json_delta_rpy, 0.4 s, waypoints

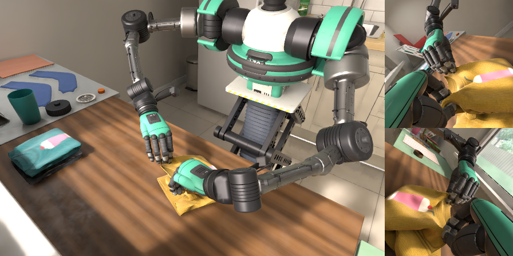R 499 -63 78, 15 31 -94, 41 85 34, 0, tips 17 47 121, 18 60 126, 4 54 124, -12 51 122, -28 53 109. L 545 59 77, -6 -34 -94, 14 93 -34, 0, tips 17 -46 121, 19 -61 126, 3 -58 125, -13 -53 122, -28 -55 109. Base. Camera 874 333 563, -64 -51 -58, -63 78 0

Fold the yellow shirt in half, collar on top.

{"right": {"position": {"x": 12.0, "y": -4.9, "z": -21.9}, "rotation": {"roll": 0.0, "pitch": -0.1, "yaw": -0.1}, "thumb": {"thumb_x": 2.1, "thumb_y": 21.0, "thumb_z": -11.1}, "index": {"index_x": 1.4, "index_y": -20.8, "index_z": -8.1}, "middle": {"middle_x": 0.6, "middle_y": -6.9, "middle_z": -3.3}, "ring": {"ring_x": 0.0, "ring_y": 0.3, "ring_z": 0.0}, "little": {"little_x": 0.1, "little_y": 0.3, "little_z": 0.0}}, "left": {"position": {"x": 13.9, "y": -4.7, "z": -21.2}, "rotation": {"roll": 0.0, "pitch": 0.0, "yaw": -0.5}, "thumb": {"thumb_x": 1.2, "thumb_y": -19.3, "thumb_z": -9.7}, "index": {"index_x": 0.2, "index_y": 19.0, "index_z": -7.3}, "middle": {"middle_x": 1.3, "middle_y": 8.0, "middle_z": -3.8}, "ring": {"ring_x": 0.0, "ring_y": 0.1, "ring_z": 0.0}, "little": {"little_x": 0.1, "little_y": 0.0, "little_z": 0.0}}, "base": {"forward": 0.1, "left": 0.1, "turn_left": 0.0}}
